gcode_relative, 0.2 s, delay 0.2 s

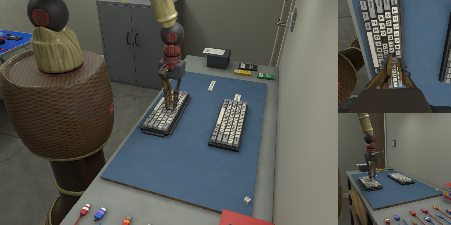R 445 23 77, 1 -1 -100, 96 -28 1, 14. Base. Camera 532 -876 657, -9 82 -57, 99 11 0

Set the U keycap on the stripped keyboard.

G91 G1 X0.7 Y-0.9 Z0.1 A-0.1 B0.0 C0.3 S9.0
